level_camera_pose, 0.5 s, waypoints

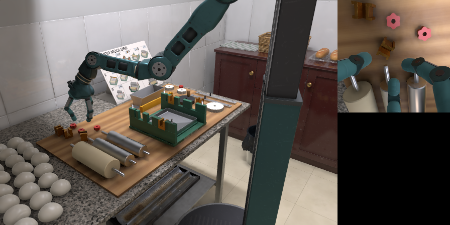R -352 522 1028, 0 100 0, 97 0 25, 42, tips 0 -44 152, 19 11 155, -19 11 155. Base. Camera 644, -1 44 90, 100 1 0
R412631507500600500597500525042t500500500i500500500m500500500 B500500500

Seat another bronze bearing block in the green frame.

R412630507500600500597500525029i492495498m508495498
